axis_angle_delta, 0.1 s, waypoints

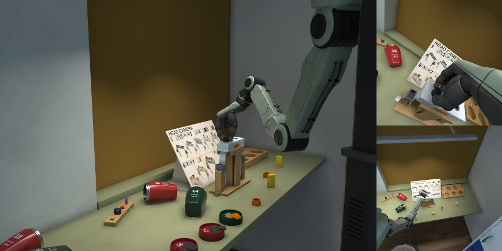R 686 -29 1025, 0 0 -100, 89 45 0, 18, tips 19 35 149, 31 73 150, 9 73 150, -13 51 68. Base. Camera -663 826 1327, 89 -44 -16, -44 -90 -1

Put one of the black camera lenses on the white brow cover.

position: -0.1 0.0 -0.2; rotation: 0.00 0.01 -1.00 29.3; gripper: 0.3; thumb: 0.2 1.2 -0.3; index: -0.1 -0.7 -0.2; middle: 0.0 -0.4 -0.2; ring: 0.0 -0.1 0.1
base: 0.0 0.0 0.0
